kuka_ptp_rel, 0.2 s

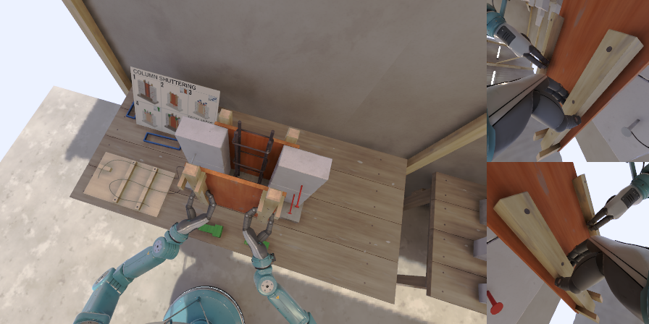R joints 40 36 -47 125 -54 -32 -14, 578 -111 349, 88 -20 43, 18 98 8, 31, tips 16 25 124, 20 70 125, 5 71 125. L joints 28 23 -32 125 -36 -19 -42, 577 111 349, 88 20 42, -18 98 -9, 31, tips 16 -24 124, 22 -70 125, 5 -70 125. Torso joints 197. Base. Camera 411 -70 1203, 35 9 -93, 30 -96 2

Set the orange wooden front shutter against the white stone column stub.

R: PTP_REL {A1 1.54, A2 -3.22, A3 2.97, A4 -7.54, A5 -3.90, A6 5.62, A7 4.12}
R: GRIP(16.0)
R: SET_thumb({thumb_x -1.2, thumb_y 0.1, thumb_z -0.1})
L: PTP_REL {A1 4.27, A2 -3.24, A3 0.86, A4 -8.10, A5 -0.59, A6 4.43, A7 0.74}
L: GRIP(15.9)
SET_base({forward 0.1, left 0.3, turn_left 0.00})
